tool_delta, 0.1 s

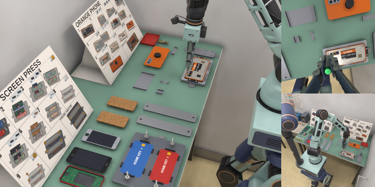R 218 833 1199, 1 100 0, 28 -1 96, 11. Base. Camera 933, 1 64 76, 100 -2 0

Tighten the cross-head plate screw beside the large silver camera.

R500500498500500458489
